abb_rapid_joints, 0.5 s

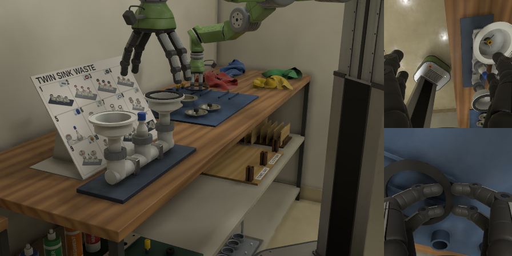R joints 68 31 12 37 151 96 12, 276 -687 30, 0 -1 -100, 32 95 -1, 10, tips 18 -14 130, 18 12 130, -18 13 131, -18 -14 131. L joints 7 50 25 34 126 140 -112, 679 267 309, 0 0 -100, 62 -78 0, 126, tips 18 74 147, 18 -74 147, -18 -74 147, -18 74 147. Torso joints 827. Base. Camera 888 1216 492, -28 -91 -31, -96 29 0
T_ROB_R: MoveAbsJ [68.3,31.3,11.8,37.2,151.0,95.6,11.6], vmax, fine, tool0;
T_ROB_R: g_MoveTo 10.1;
T_ROB_R: Set_thumb [18.4,-14.2,130.2];
T_ROB_R: Set_index [18.4,11.9,130.3];
T_ROB_R: Set_middle [-18.4,12.7,130.9];
T_ROB_R: Set_ring [-18.4,-13.9,131.2];
T_ROB_L: MoveAbsJ [6.9,50.0,25.2,33.8,126.1,140.1,-112.4], vmax, fine, tool0;
T_ROB_L: g_MoveTo 126.1;
T_ROB_L: Set_thumb [18.4,74.0,146.6];
T_ROB_L: Set_index [18.4,-74.1,146.5];
T_ROB_L: Set_middle [-18.4,-74.1,146.5];
T_ROB_L: Set_ring [-18.4,74.1,146.5];
Set_torso [826.5];
Set_base [0.0,0.0,0.0];

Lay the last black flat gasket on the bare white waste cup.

T_ROB_R: MoveAbsJ [57.2,6.5,30.5,58.3,140.7,117.3,6.9], vmax, fine, tool0;
T_ROB_R: g_MoveTo 0.0;
T_ROB_R: Set_thumb [18.4,-11.4,128.5];
T_ROB_R: Set_index [18.4,8.1,128.4];
T_ROB_R: Set_middle [-18.4,7.2,128.2];
T_ROB_R: Set_ring [-18.4,-6.6,128.0];
T_ROB_L: MoveAbsJ [6.8,49.9,25.3,33.8,126.0,140.2,-112.4], vmax, fine, tool0;
Set_base [0.0,-0.1,0.0];
